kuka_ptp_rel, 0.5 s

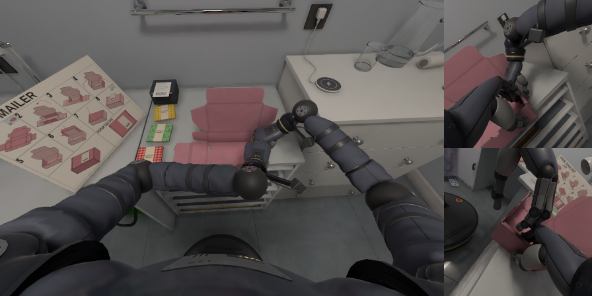R joints 42 34 -44 89 -94 83 116, 493 -126 804, -1 3 -100, -19 98 3, 3, tips 18 39 123, 23 58 125, 5 57 124, -12 56 120, -27 54 109. L joints 46 7 -83 118 -5 -96 78, 417 -115 867, 28 -16 -95, -93 18 -31, 50, tips 15 -14 124, 21 -79 126, 4 -79 125, -12 -80 122, -28 -82 109. Torso joints 654. Base. Camera 122 4 1355, 57 3 -82, 6 -100 0

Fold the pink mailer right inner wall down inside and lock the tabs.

R: PTP_REL {A1 1.08, A2 -0.84, A3 -0.53, A4 -1.90, A5 0.73, A6 1.48, A7 -2.64}
R: GRIP(0.0)
R: SET_thumb({thumb_x -2.1, thumb_y 0.4, thumb_z -0.3})
R: SET_ring({ring_x -0.1, ring_y 0.4, ring_z 0.6})
R: SET_little({little_x 1.2, little_y -0.7, little_z -0.3})
L: GRIP(49.7)
